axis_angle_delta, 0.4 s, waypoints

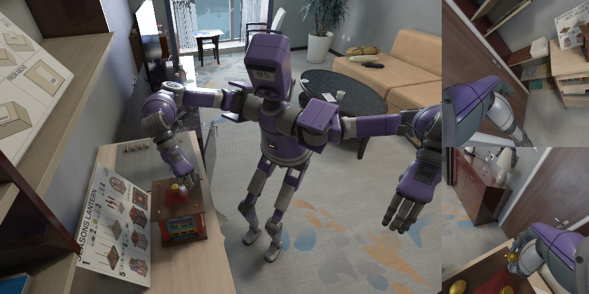R 536 -48 287, -1 -1 -100, 14 99 -2, 18, tips 15 31 123, 24 65 125, 6 64 124, -11 43 56. L 301 500 368, 0 0 -100, -100 0 0, 96, tips 15 12 123, 21 -106 124, 4 -106 125, -13 -107 122. Base. Camera 860 422 893, -57 -53 -63, -66 75 -4

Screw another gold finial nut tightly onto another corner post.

right position: 1.1 3.6 -3.9; rotation: 0.00 0.00 1.00 3.5; gripper: 0.3; thumb: 0.2 1.8 -0.6; index: -0.2 -1.1 -0.3; middle: 0.0 -0.8 -0.3; ring: 0.0 0.0 0.0
left position: 0.0 0.0 0.0; rotation: -0.93 -0.36 -0.11 0.1
base: 0.0 0.0 0.0
